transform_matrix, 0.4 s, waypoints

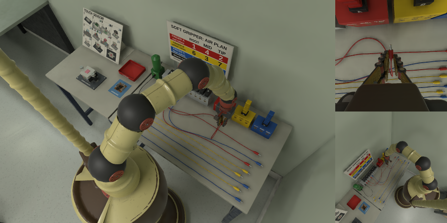R 658 37 928, 0 -1 -100, 26 -96 1, 12. Base. Camera 109 -364 2135, 24 47 -85, 81 -57 -9
matrix: 0.965 0.263 0.000 0.658 0.263 -0.965 -0.008 0.037 -0.002 0.008 -1.000 0.928; gripper: 0.012
base: 0.000 0.000 0.000

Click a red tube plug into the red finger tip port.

matrix: 0.947 0.323 0.002 0.692 0.323 -0.947 0.001 0.068 0.003 0.000 -1.000 0.904; gripper: 0.000
